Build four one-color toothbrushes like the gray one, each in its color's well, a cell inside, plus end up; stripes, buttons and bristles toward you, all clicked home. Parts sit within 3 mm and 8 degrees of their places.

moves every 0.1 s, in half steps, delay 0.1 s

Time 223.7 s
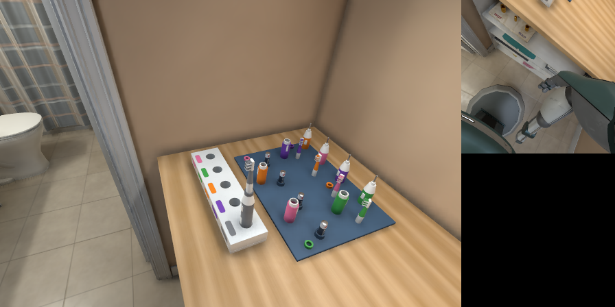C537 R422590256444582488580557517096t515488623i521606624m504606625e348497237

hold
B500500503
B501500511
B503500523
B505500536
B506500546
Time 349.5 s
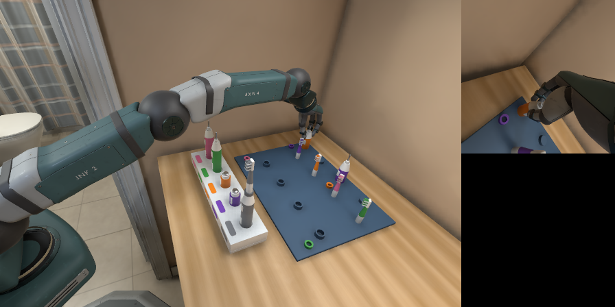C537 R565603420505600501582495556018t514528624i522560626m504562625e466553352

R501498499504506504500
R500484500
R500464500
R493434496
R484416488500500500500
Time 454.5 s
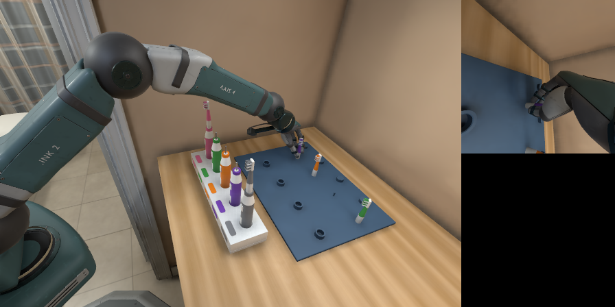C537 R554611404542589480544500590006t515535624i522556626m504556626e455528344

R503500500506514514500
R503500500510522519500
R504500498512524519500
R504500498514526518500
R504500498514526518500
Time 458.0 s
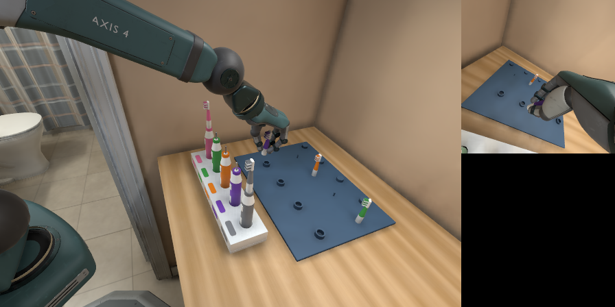C537 R518579365498599516598499519005t515536624i521556626m504555626e418498317

R429456426499510501500
R440462436499510501500
R455470449497508503500
R473482468
R489492485499502501500
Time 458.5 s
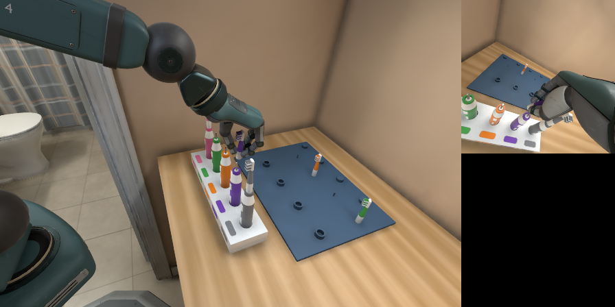C537 R502569348499599515599500512005t515536624i521556626m504555626e394495307

hold
hold
hold
hold
R500500500491488498500t502508497i500493497m500497498
R500500500486478495500t502512496i499490497m501495498
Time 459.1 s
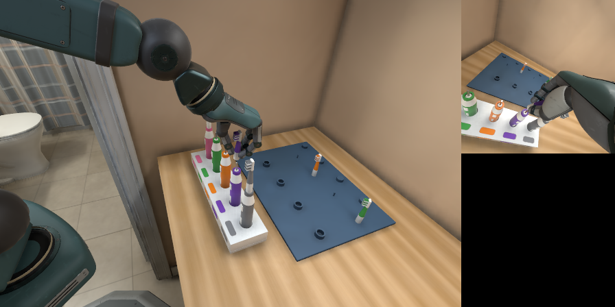C537 R502569348498599514599500512005t515536624i521556626m504555626e394495307

R501502501488484495500t502513496i499491497
R501504501
R500508500m500496498
R500512500
R500514500500500500500
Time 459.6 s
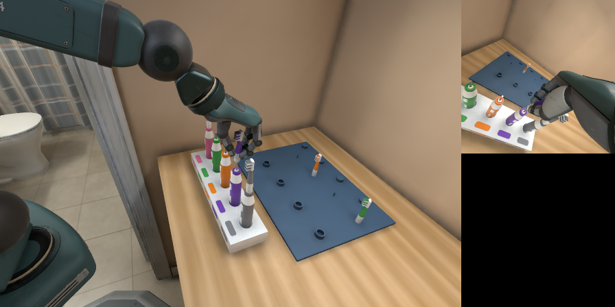C537 R502570348500600508598498522003t516537624i521555626m504555625e394495307

R499512501
R499508501
hold
R500502500
R500502500
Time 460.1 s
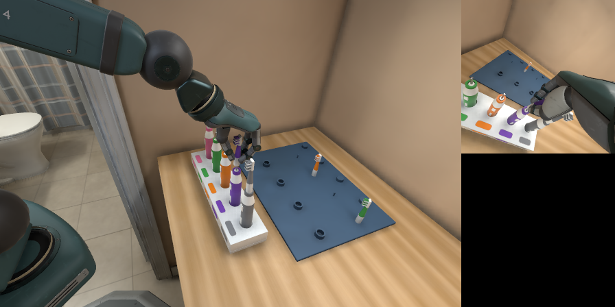C537 R502573348500600508598498522003t516537624i521555626m504555625e395495307

hold
hold
R501500501503504500500
R501500501506508502500
R500504500504506501500
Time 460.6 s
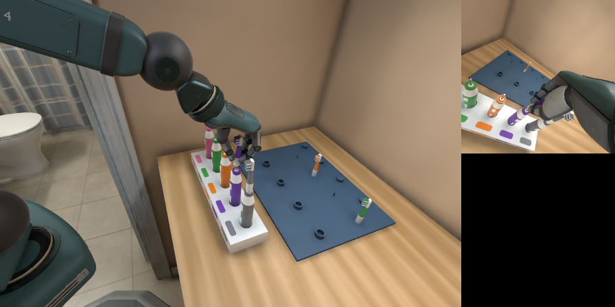C537 R502573348500600509598498520003t516537624i521555626m504555625e395495307

R500508500
R499512501
R499514501
R500516500
R500518500
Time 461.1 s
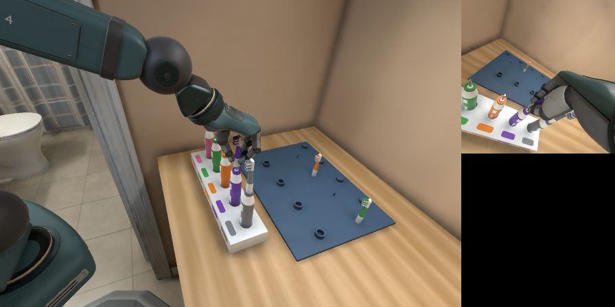C537 R502574348500599511598498518003t516537624i521555626m504554625e395495307

hold
R500510500
Rt500512496i500491496m500497499
hold
hold
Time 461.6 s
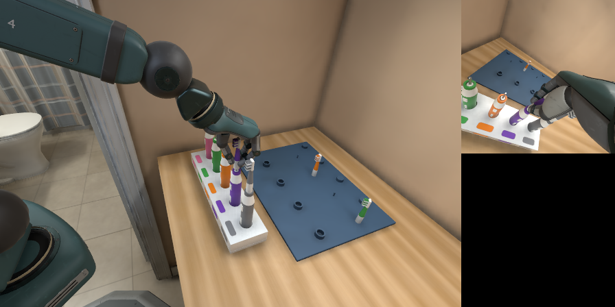C537 R502576348500599511598498518003t516537624i522555625m504554625e396495307

R499502501
R499500501t500509497i499494498m500498499
R501500501t500503499i499498499m500499500
Rt500499500i500501500m500501500
Rt500497500i500503500m500503500
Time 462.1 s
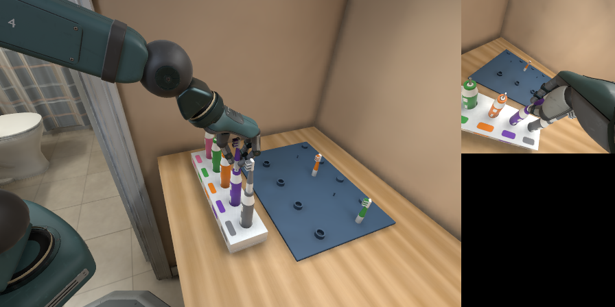C537 R502575348500599511598498518005t516536624i522556625m504555625e396495307

Rt500496500i500504500m500505500
hold
Ri500503500m500504500
Ri500502500
R500498500t500496500i500506500m500506500
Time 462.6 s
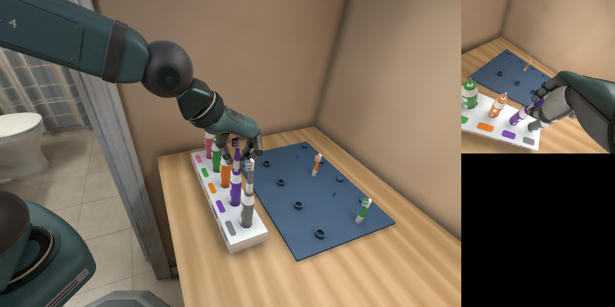C537 R502576348500599511598498518014t515532624i522561625m503560625e396495307

R497490500500498494500t500490500i500511500m501511500
R496484499501496487500
R496480499501494484500i499506500
R496482499499496486500
R499488499500498492500
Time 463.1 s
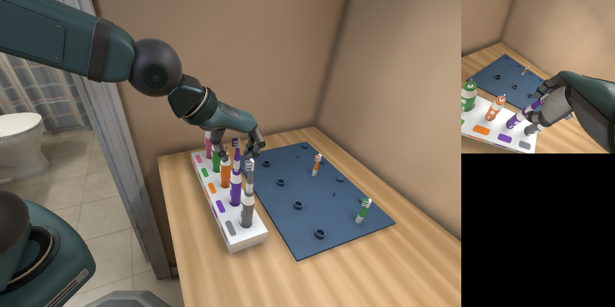C537 R502572348509599511597489522034t515522624i521571625m504571625e390496306

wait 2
R501500501500500500500
hold
R500500500
R501506501500498497500t500492500i500508500m500508500
R503518503497494492500
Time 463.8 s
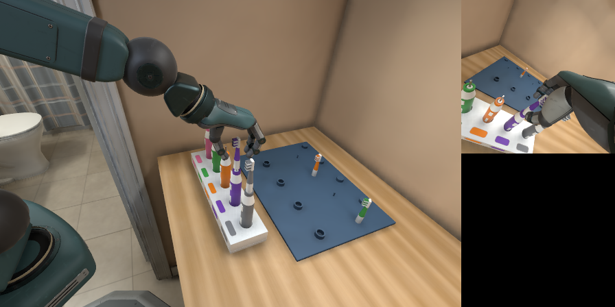C537 R502571348511599511597487522035t515522624i521572625m504572625e390496305

R503526505497492489500
R505530507496492486500
R505530507496490486500
R505528507495490488500
R503524505497494489500
